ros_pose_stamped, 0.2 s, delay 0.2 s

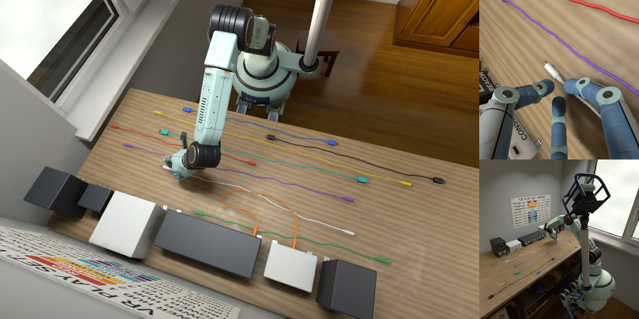R 544 -154 823, 0 -62 -78, -1 78 -62, 15, tips 0 -15 146, 14 8 147, -14 8 147. Base. Camera 789 226 1649, -38 -18 -91, -31 95 -6
pose: {position: {x: 0.5440, y: -0.1541, z: 0.8228}, orientation: {x: 0.003, y: -0.944, z: 0.330, w: 0.001}}
gripper: {position: 0.0153}
thumb: {thumb_x: 0.0000, thumb_y: -0.0155, thumb_z: 0.1465}
index: {index_x: 0.0136, index_y: 0.0077, index_z: 0.1470}
middle: {middle_x: -0.0139, middle_y: 0.0077, middle_z: 0.1467}
base: {forward: 0.0000, left: 0.0000, turn_left: 0.000}

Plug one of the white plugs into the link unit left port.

pose: {position: {x: 0.5470, y: -0.1883, z: 0.8084}, orientation: {x: -0.023, y: -0.943, z: 0.333, w: 0.010}}
gripper: {position: 0.0154}
thumb: {thumb_x: 0.0000, thumb_y: -0.0156, thumb_z: 0.1466}
index: {index_x: 0.0136, index_y: 0.0076, index_z: 0.1471}
middle: {middle_x: -0.0138, middle_y: 0.0075, middle_z: 0.1468}
